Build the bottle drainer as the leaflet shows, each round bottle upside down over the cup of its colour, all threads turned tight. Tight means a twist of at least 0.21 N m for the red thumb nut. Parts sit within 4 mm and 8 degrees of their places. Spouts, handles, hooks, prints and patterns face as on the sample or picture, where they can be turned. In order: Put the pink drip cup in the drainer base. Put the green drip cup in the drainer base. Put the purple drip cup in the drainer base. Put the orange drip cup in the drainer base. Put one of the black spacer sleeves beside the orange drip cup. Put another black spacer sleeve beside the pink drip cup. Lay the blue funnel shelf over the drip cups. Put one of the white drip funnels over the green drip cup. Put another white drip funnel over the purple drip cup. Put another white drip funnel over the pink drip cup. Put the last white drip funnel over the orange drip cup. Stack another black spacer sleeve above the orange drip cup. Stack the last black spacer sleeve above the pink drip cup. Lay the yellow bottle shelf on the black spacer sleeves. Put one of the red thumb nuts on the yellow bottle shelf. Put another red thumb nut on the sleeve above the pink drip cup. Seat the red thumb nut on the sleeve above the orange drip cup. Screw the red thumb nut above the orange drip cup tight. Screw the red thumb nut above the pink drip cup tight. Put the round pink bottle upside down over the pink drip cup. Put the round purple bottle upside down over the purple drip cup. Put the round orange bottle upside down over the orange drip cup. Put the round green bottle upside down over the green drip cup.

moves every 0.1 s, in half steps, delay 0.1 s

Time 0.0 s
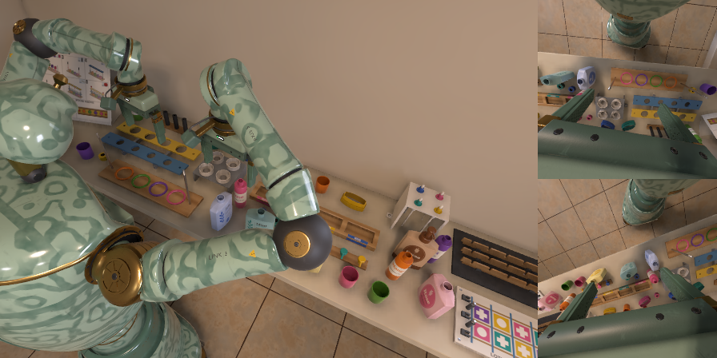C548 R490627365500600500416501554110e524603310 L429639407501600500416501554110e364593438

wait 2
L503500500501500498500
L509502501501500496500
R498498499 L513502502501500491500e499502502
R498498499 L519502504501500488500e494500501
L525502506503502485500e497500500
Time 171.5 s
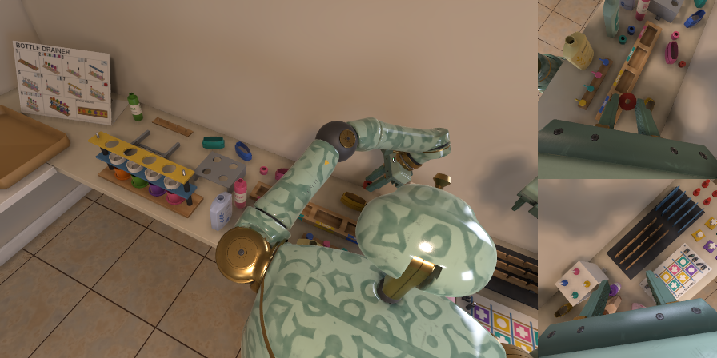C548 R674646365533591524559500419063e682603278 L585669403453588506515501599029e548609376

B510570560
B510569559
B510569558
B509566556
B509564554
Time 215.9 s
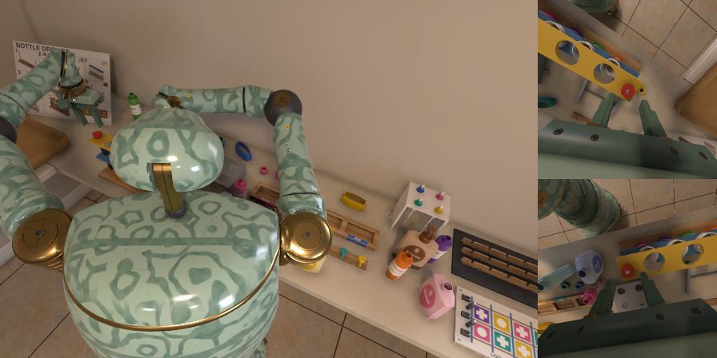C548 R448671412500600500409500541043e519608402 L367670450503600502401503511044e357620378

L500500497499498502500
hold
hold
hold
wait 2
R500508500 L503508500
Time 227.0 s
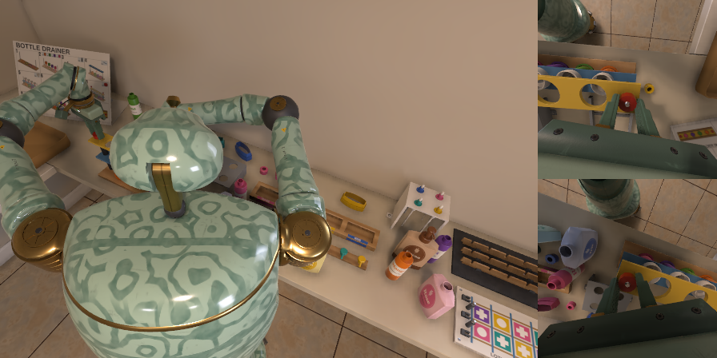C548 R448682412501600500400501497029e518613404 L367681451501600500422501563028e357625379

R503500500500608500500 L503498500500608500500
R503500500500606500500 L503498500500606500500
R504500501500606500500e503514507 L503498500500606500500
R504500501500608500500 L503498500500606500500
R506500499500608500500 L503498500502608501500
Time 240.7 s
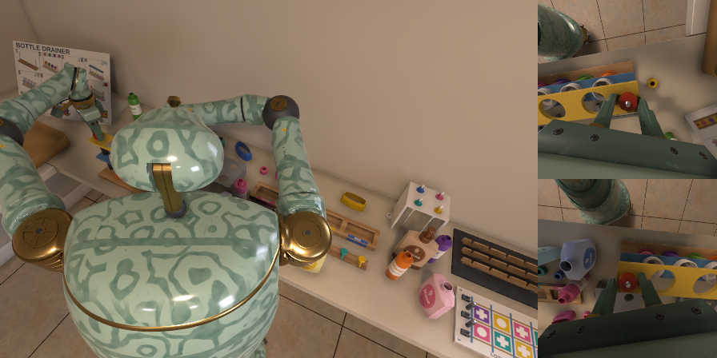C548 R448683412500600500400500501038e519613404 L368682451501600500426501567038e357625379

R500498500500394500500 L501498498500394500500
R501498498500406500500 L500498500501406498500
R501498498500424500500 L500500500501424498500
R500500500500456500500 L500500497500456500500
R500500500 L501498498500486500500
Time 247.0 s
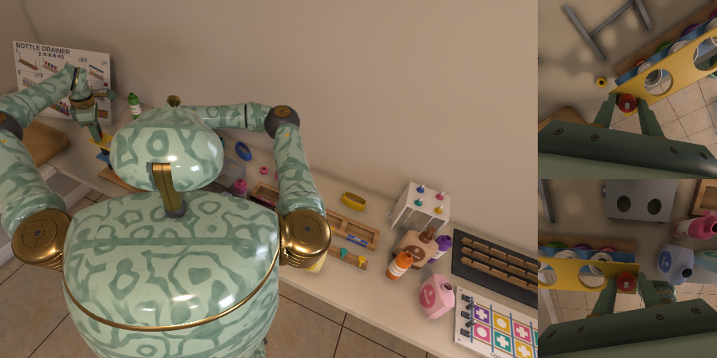C548 R448683412500600500600500498038e520621407 L368682450501600499541499409039e359621379

R498498499500394500500 L500500500502418501500
R501498498500392500500 L501500498501416498500
R501500498500392500500 L501498498501418498500
R501498498500394500500 L500498500500418500500
R500498500500394500500 L500498500500418500500
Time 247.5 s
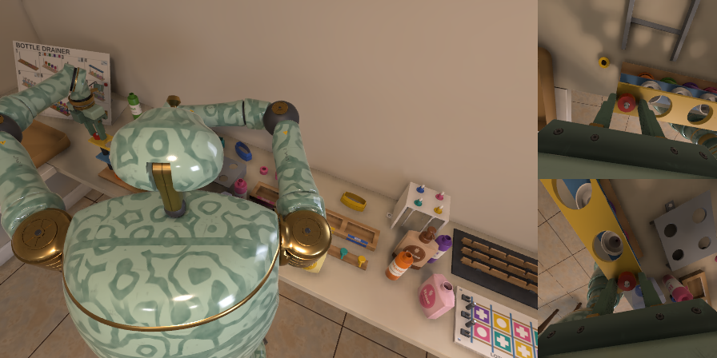C548 R448683412501600500554500584038e519618406 L368682451501600500593499464039e358622379

R501500498500394500500 L501498498500418500500
R500498497499392502500 L501500498500418500500
R500498500499392502500 L501500498500416500500e502496501
R500500500500394500500 L501500498500418500500
R500500500500392500500 L501498498500418500500
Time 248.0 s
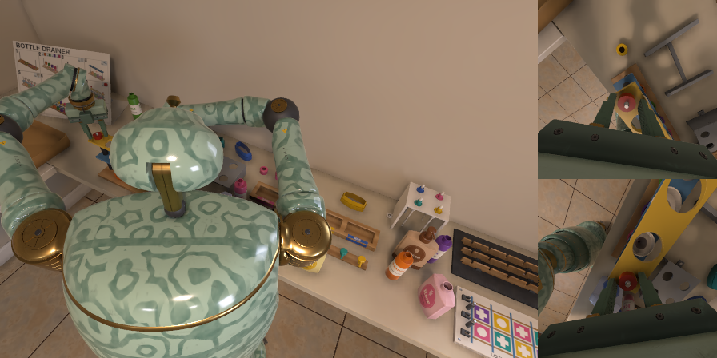C548 R448683412500600500458500591038e519615405 L368682451501600500591499540039e358622379

R501498498500400500500 L500498497500424500500
R501498498500414500500 L500498500500434500500
R501498498500440500500 L500498500500452500500
R500500500500472500500
hold
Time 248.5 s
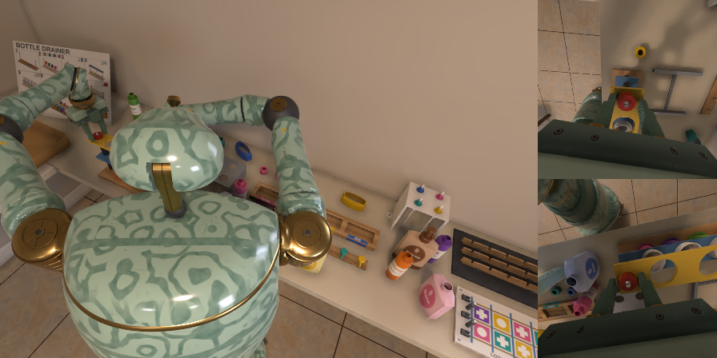C548 R448683412500600500407500537038e519613404 L368682451501600500554500584039e358623379

L501500498500500500500
R501498498500500500477 L501500498500500500476
hold
hold
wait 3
R502498497500532500500 L502498501500522500500
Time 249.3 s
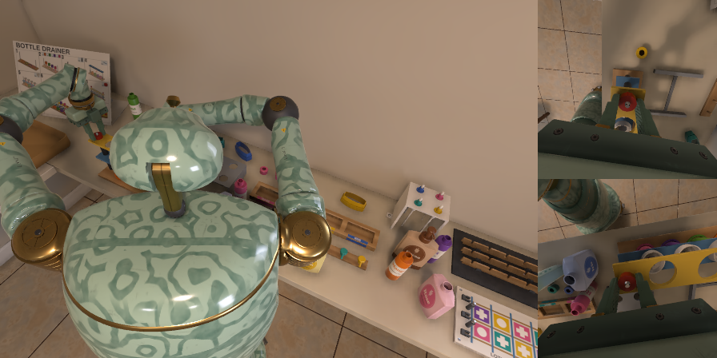C548 R448683412500600500406500535029e518613404 L368682450501600500554500584028e358623379

R502498497500564500500 L502498501500548500500
R502498497500586500500e499512504 L502498501502564501500
R502498497500598500500 L502498501502574501500
R502498497500604500500 L502498501500578500500
R502498497500604500500 L502498501500578500500
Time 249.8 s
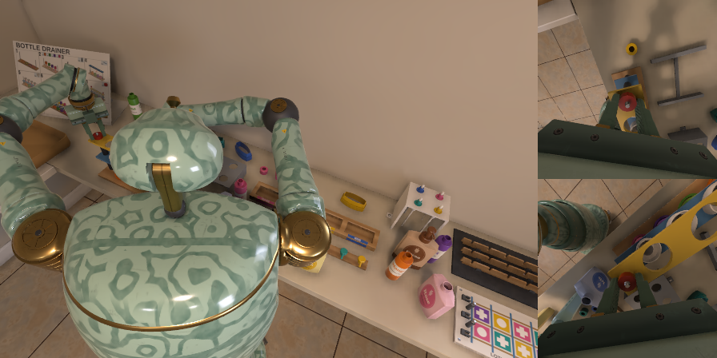C548 R448683412501600500442500582029e519615405 L367682450501600500584500554028e358622379

R501498498500606500500 L502498501501578498500
R501498498500606500500 L503498502503578500500
R501498498500604500500 L503498502502578501500
R501498498500604500500 L503498502500580500500
R501498498500604500500 L503498502500580500500
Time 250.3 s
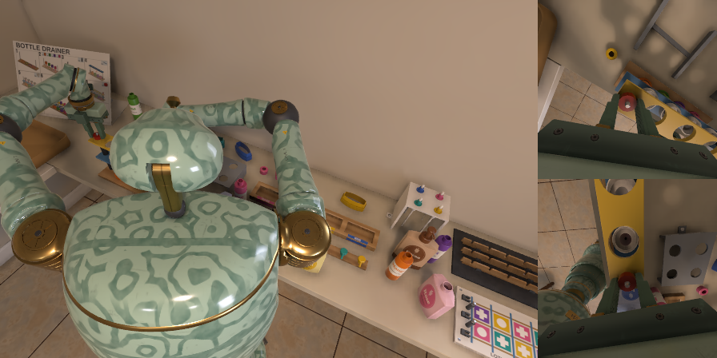C548 R448683412501600500536500593029e519617405 L367682450501600500599499485028e358622379

R501498498500604500500 L503498502503580500500
R501498498500604500500 L503498502503578500500
R501498498500604500500 L504498501500578500500
R503498500500604500500e502516504 L504498501500580500500
R503498500500604500500 L503498500500582500500
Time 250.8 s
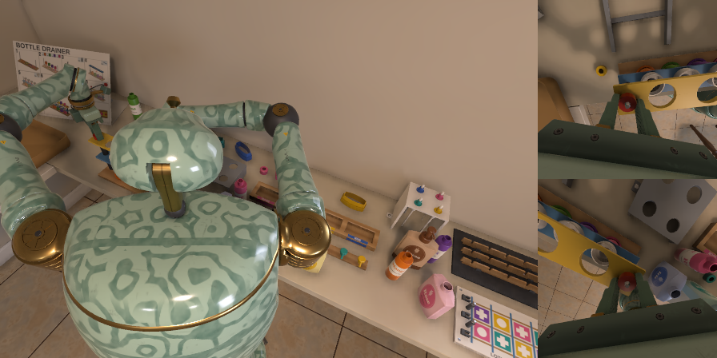C548 R448683412500600500597500522029e520620406 L367682450501600500565499424028e359621379

R503498500500606500500 L501498498500582500500
R503500500501606498500 L500498500500580500500
R503500500501606498500 L500498500500578500500
R503500500500606500500 L500498500502578501500
R504500498500594500500 L500498500502570501500
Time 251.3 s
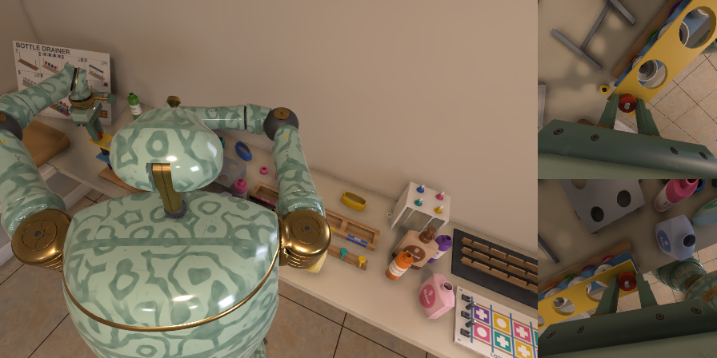C548 R448683412500600500573500432030e520624407 L368683450501600499497499400030e359620379

R504500498500576500500 L500498500500558500500
R504500498498546499500 L502498501500534500500
R502500497498518499500
hold
hold
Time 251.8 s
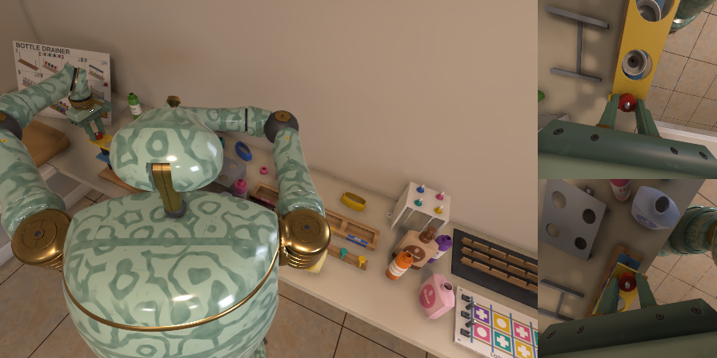C548 R448683412500600500527500404029e520626407 L368683450501600499458500409028e359620379

R502500497500510500500e502510501
R502500497500518500500
R502500497498522499500
R502500497498522499500
hold
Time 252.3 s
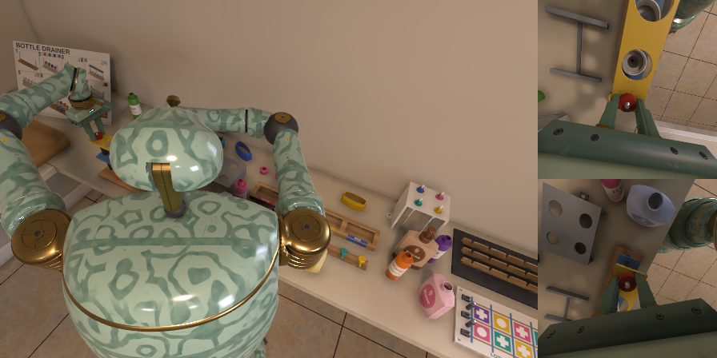C548 R448683412501600500516500401028e520628407 L368683450501600499458500409028e359620379

R501500498500506500500
hold
hold
R501500498500510500500
R502500497500520500500
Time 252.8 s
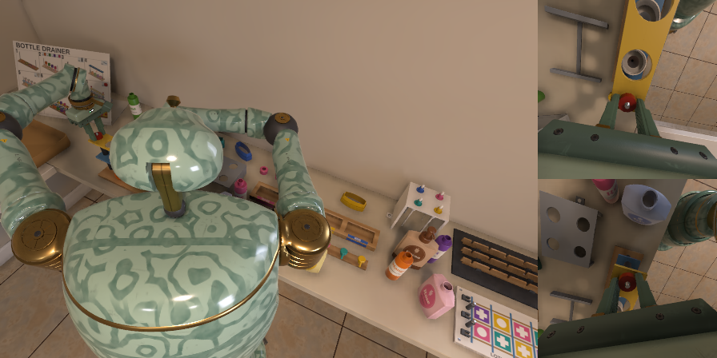C548 R448683412501600500510500401028e520628407 L368683450501600499458500409028e359620379

R502500497500526500500
R502500497500524500500
R501500498500516500500
hold
hold
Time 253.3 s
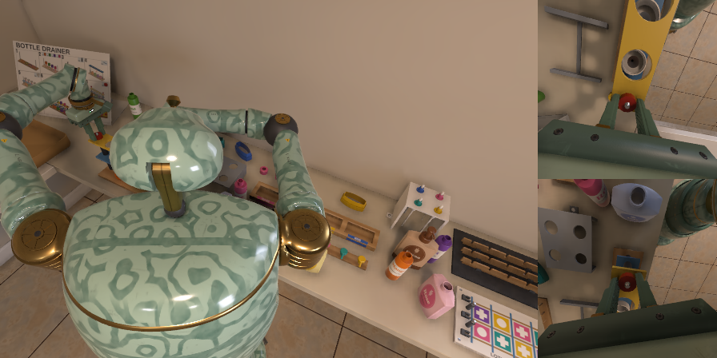C548 R448683412501600501495501400029e520629408 L368683450501600499457500409028e359620379

R501500498499504502511 L502498501503502500512
hold
R501500498500502500500 L500498500500502500500
L501498498
hold
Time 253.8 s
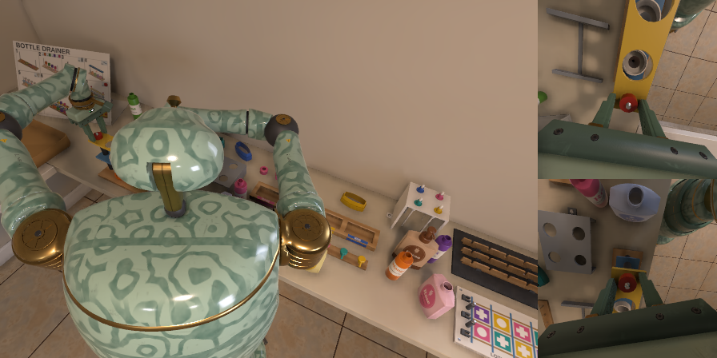C548 R448683412500600500493500400040e521629408 L368682451501600500456501410040e359620379

hold
hold
R501488498
R504474498
R514464500501494496500
R530462502503486492522
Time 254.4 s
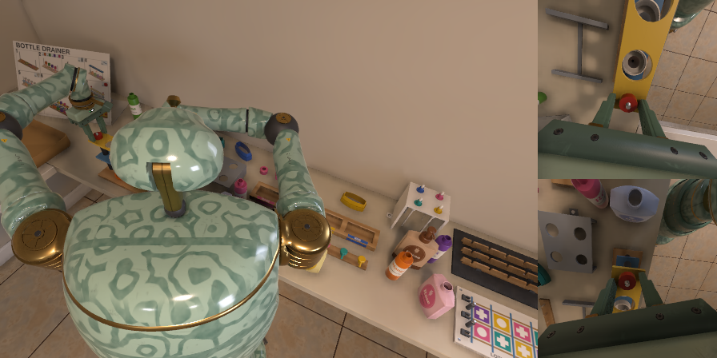C548 R448681412500600500493500400040e521627407 L368682451501600500456500410040e359620379

R553482505506476487500
R575506509508468481500
R591520511508462479500
R599526509507458476500
R603528510507456473500
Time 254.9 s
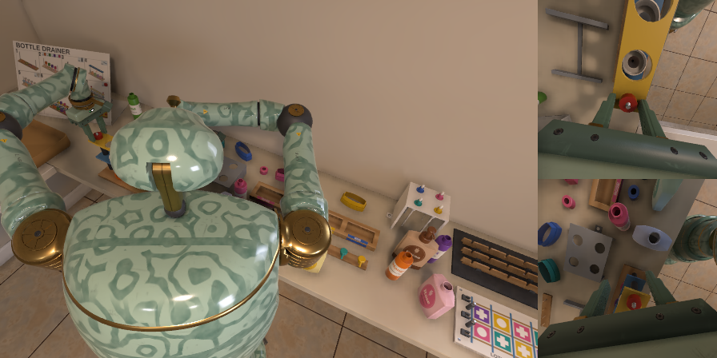C548 R464678415513599508517506402062e530619407 L368682451501600500456500410040e359620379

R601526510506458470500
R589524509504462473500
R576520510502468477500
R554514507502478484500
R530506502503488490500
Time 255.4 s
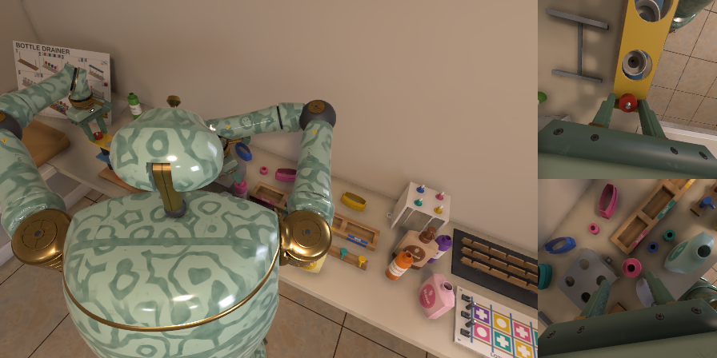C548 R489686418530593521553502415062e543614405 L368682451501600500456500410040e359620379

R513502499
hold
R500500500500500500500
hold
hold
hold
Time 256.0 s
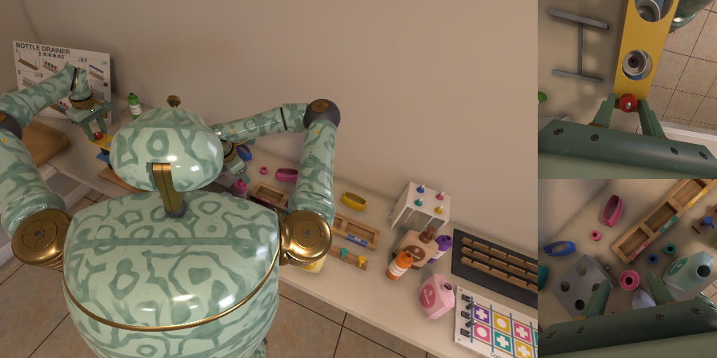C548 R494687419533591524558500418062e544613404 L368682451501600500456500410040e359620379

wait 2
R501508498
R500520500
R500536500
R500548500
R500554500
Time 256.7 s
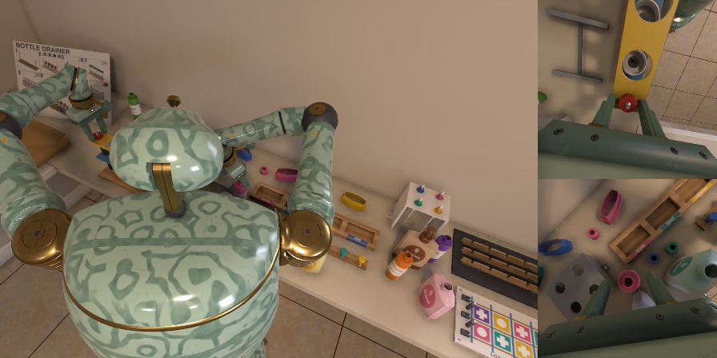C548 R493693419533591524558500418062e544616405 L368682451501600500456500410040e359620379

R501552498
R500540497
R500526497
hold
R500502500
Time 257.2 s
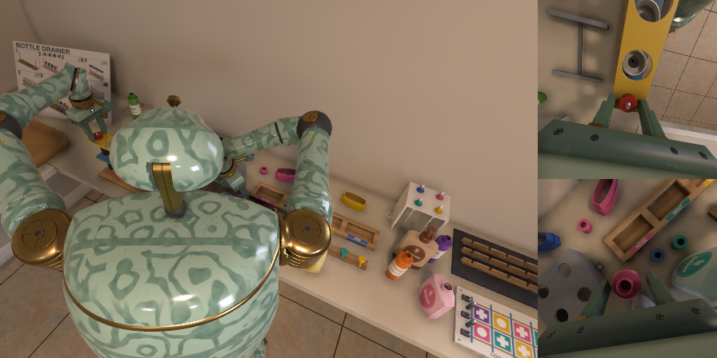C548 R493704419533591524558500418062e542624407 L368682451501600500456500410040e359620379

hold
R501500498500500497477
hold
R500498500500500500500
hold
hold
